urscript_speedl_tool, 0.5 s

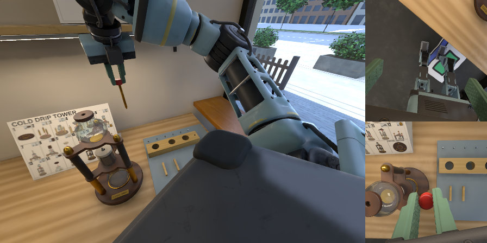R -201 146 400, -19 94 28, 82 -1 58, 18. L -323 166 -24, 0 100 0, 64 0 77, 110. Base. Head -50 38. Camera 635, 0 62 79, 100 0 0

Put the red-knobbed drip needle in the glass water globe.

speedl(in_tool([0.012, -0.200, -0.066, 0.05, 0.00, -0.13]), a=5) # right
rq_move(232) # right
speedl(in_tool([0.000, 0.000, 0.000, 0.00, 0.00, 0.00]), a=5) # left
rq_move(0) # left
set_base([0.000, 0.000, 0.000])
set_head([0.00, 0.00])
